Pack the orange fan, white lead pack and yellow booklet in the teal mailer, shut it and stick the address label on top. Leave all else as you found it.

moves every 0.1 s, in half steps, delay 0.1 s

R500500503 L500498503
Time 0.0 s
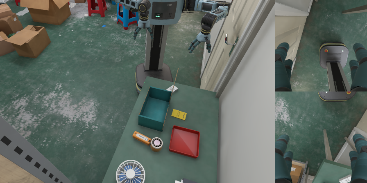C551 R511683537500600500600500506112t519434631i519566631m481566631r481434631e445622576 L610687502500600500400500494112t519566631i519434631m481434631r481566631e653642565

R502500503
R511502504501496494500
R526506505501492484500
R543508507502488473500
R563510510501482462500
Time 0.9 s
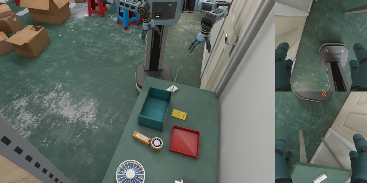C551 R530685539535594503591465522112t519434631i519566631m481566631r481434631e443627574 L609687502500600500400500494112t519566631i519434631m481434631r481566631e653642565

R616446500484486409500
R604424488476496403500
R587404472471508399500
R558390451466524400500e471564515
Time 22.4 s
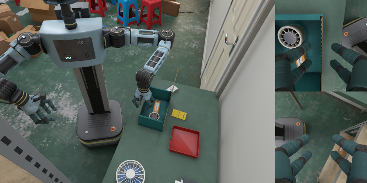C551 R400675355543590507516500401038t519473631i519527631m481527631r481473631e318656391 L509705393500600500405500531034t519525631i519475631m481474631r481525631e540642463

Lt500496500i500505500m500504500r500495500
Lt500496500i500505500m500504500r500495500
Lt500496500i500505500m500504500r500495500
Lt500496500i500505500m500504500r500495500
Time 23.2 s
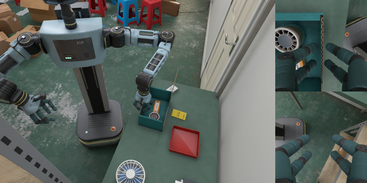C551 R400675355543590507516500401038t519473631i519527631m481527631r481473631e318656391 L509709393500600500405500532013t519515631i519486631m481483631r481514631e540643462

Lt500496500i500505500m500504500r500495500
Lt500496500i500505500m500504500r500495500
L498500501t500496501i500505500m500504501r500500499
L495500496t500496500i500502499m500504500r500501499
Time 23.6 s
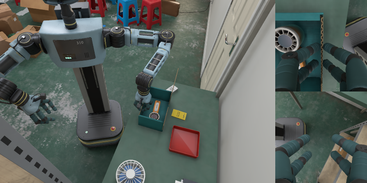C551 R400675355543590507516500401038t519473631i519527631m481527631r481473631e318656391 L509709393500600500405500531002t519510631i519492631m481488631r481509632e540643462

L488500491t500501500i500500499m500505500
L478500484m500505500
L469498479t500497499i500504498m500502499r500498499e498498461
L462498476t500492497i500510496m500507496r500492497e494498456
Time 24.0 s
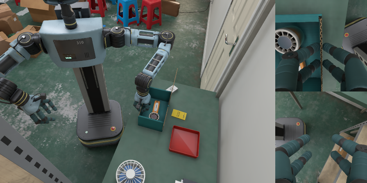C551 R400675355543590507516500401038t519473631i519527631m481527631r481473631e318656391 L507710392500600500405500531002t519510631i519491631m481492631r481510631e540643460

L462496476t500489496i500516493m500513493r500486494e493496455
L467498480t500490495i500518491m500514492r500484492
L476498485i500518491m500513494r500485493
Lt500491496m500512494
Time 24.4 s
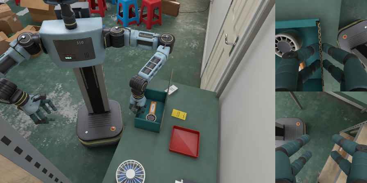C551 R400675355543590507516500401038t519473631i519527631m481527631r481473631e318656391 L501710387500600500405500531000t519506630i519492631m481495630r481509630e539643453

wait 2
L498496501t500493497i500513494m500509495r500489495
Lt500498499i500505498m500503498r500496498
L498496501t500501500i500499500m500499500r500501500
L498492501t500503500i500497500m500497500r500503500
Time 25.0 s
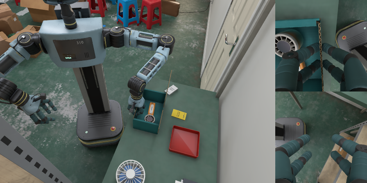C551 R400675355543590507516500401038t519473631i519527631m481527631r481473631e318656391 L500709386500600500405500531000t519507630i519492631m481494630r481509630e539643451

L500472503t500505500i500495500m500495500r500505500
L499446506t500518500i500483499m500483500r500518500
L506410521t500526501i500473500m500472501r500528501
L515388539t500526500i500474500m500472501r500525500
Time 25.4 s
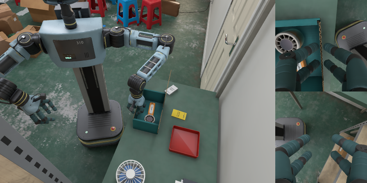C551 R400675355543590507516500401038t519473631i519527631m481527631r481473631e318656391 L500705386500600500405500531013t519515631i519485631m481487630r481516631e539642452

L529390571
L541406600502494499500
L549426621503474500500r500503500
L557440630503448500500e483516639
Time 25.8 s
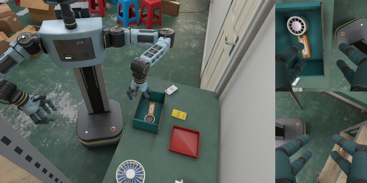C551 R400675355543590507516500401038t519473631i519527631m481527631r481473631e318656391 L504687396500600499405500531063t519540631i519461631m481461631r481540631e540639465

L562452634503424500500e468526643
L565462634503410500500e452528642
L566470633503404500500e435510645
Re500498500 L571476632504402502500e415478646
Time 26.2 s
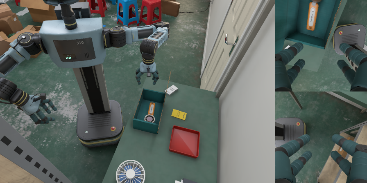C551 R400675355543590507516500401038t519473631i519527631m481527631r481473631e318656391 L515677419500600498400499492065t519541631i519460631m481459631r481541631e535643491

L579480631503400500500e398456636
L587484627504400499500e398458610
L597494620504400499500e412476580
L605506608504402499500
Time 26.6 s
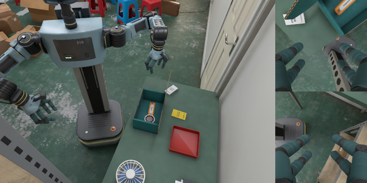C551 R400675355543590507516500401038t519473631i519527631m481527631r481473631e318656391 L529674442499600498423498436065t519541631i519460631m481459631r481541631e518639516

L615524591503402498500
L620544572503400498500
L612572535502400499500e517496487
L596596500502400499500e538508474
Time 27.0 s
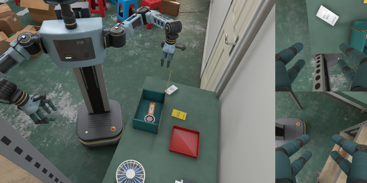C551 R400675355543590507516500401038t519473631i519527631m481527631r481473631e318656391 L549677458499600499473499404065t519541631i519460631m481459631r481541631e510636523

L565616463503402498500
L538626441503402498500
L513632435502408496500e550514454
L499630440500420497500e546520455
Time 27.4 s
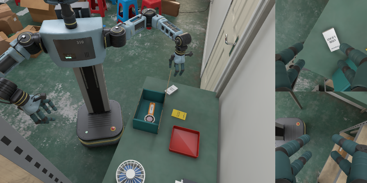C551 R400675355543590507516500401038t519473631i519527631m481527631r481473631e318656391 L562696454498600500532500405065t519541631i519460631m481459631r481541631e518637516

L494614456500448497500
L495590474
L494554489
L496524498
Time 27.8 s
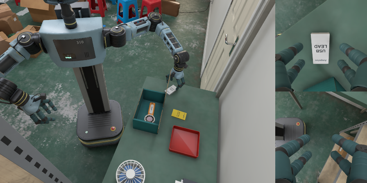C551 R400675355543590507516500401038t519473631i519527631m481527631r481473631e318656391 L562717445499600500564501423065t519541631i519460631m481459631r481541631e525640508

hold
hold
hold
L497518502499498498500t500495500i500505500m500505500r500495500
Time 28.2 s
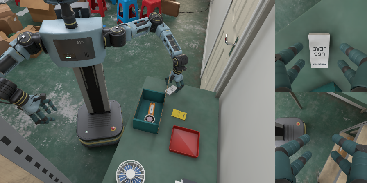C551 R400675355543590507516500401038t519473631i519527631m481527631r481473631e318656391 L562720445499600500564500424065t519541631i519460631m481459631r481541631e526640508

L495534504
L495540504t500495500i500505500r500495500
L497532502t500495500i500505500m500505500r500495500
L497518502t500495500i500505500m500505500r500495500
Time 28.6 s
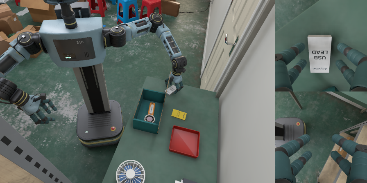C551 R400675355543590507516500401038t519473631i519527631m481527631r481473631e318656391 L562725445500600500565500424056t519536631i519464631m481463631r481537631e527640507

Lt500495500i500505500m500505500r500495500
Lt500495500i500505500m500505500r500495500
L498498501t500495500i500505500m500505500r500495500
Lt500495500i500505500m500505500r500495500
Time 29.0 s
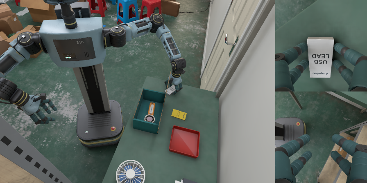C551 R400675355543590507516500401038t519473631i519527631m481527631r481473631e318656391 L562727445500600500565500424045t519530631i519469631m481469631r481532631e527640506

Lt500501500i500501500m500502500r500495500
Lt500499500i500504499m500503499r500498500
Lt500495499i500509498m500509498r500493499
Lt500492498i500512497m500512497r500490497
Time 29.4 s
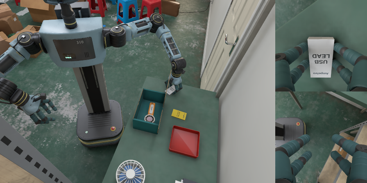C551 R400675355543590507516500401038t519473631i519527631m481527631r481473631e318656391 L562727445500600500565500424043t519529631i519470632m481470632r481529631e527640506

Li500511498m500511498
Li500510498m500510498
L498496501r500491498e498506501
L498484501t500494499e496506505
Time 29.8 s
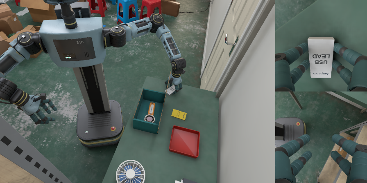C551 R400675355543590507516500401038t519473631i519527631m481527631r481473631e318656391 L562727445500600500565500424040t519528631i519472631m481472631r481528631e527640506

L498468504
L492438516
L484414532500498500500
L469396551500492500500e447484556
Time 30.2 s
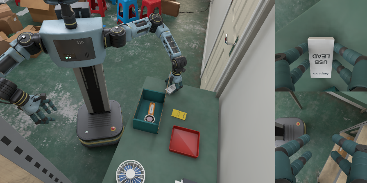C551 R400675355543590507516500401038t519473631i519527631m481527631r481473631e318656391 L562722446500600499565500424040t519528631i519472631m481472631r481528631e525640508

L458392567501484502500e429484569
L443392571501478502500e421480565
L437396563501476502500e422480557
L439414542501478502500e439506542
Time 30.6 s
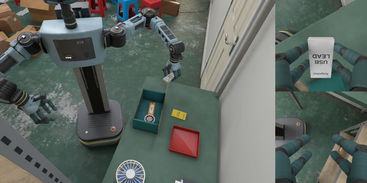C551 R400675355543590507516500401038t519473631i519527631m481527631r481473631e318656391 L555704456500600499571499430040t519528631i519472631m481472631r481528631e514637520

L447432516501484502500e469584519
L451448502501486502500e491646494
L456454496501486502500e506642475
L446450478501484502500e519562475
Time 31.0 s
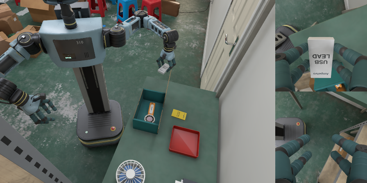C551 R400675355543590507516500401038t519473631i519527631m481527631r481473631e318656391 L545690460501600499578499438040t519528631i519472631m481472631r481528631e505648525

L430444451501480502500e535476483
L418450419501476502500e556418478
Re498500501 L418464396501474502500e571388461
L427488382500474503500e584400436
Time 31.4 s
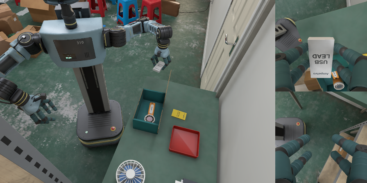C551 R400675355543590507516500401038t519473631i519527631m481527631r481473631e318656391 L534681453501600500585499448040t519528631i519472631m481472631r481528631e510651521

L440510375498476504500e594440406
L452528371498476504500
L461538369497474502500
L467546371497476502500
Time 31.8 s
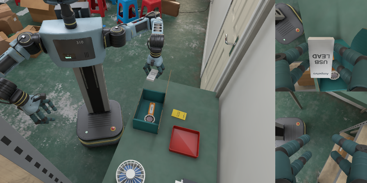C551 R400675355543590507516500401038t519473631i519527631m481527631r481473631e318656391 L524681431501600501592500461040t519528631i519472631m481472631r481528631e527637506

L471552373496482501500
L476550390497488500500
L482542411
L488526441
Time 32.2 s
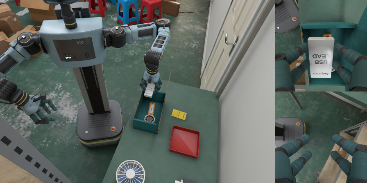C551 R400675355543590507516500401038t519473631i519527631m481527631r481473631e318656391 L519690409500600501596500472040t519528631i519472631m481472631r481528631e538638483

hold
hold
hold
hold
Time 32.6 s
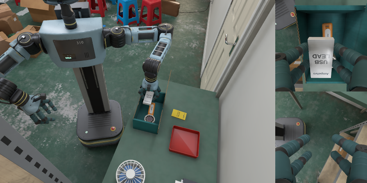C551 R400675355543590507516500401038t519473631i519527631m481527631r481473631e318656391 L517693402500600500596500473040t519528631i519472631m481472631r481528631e540639475

L508518501
L518540501
L527570502
L528590504
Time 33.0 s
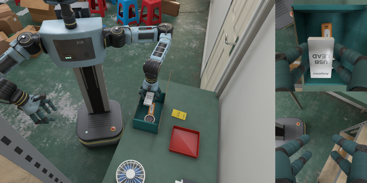C551 R400675355543590507516500401038t519473631i519527631m481527631r481473631e318656391 L519696401500600500596500473040t519528631i519472631m481472631r481528631e539639475

L520600503
L510596503
L501570502
L497542502
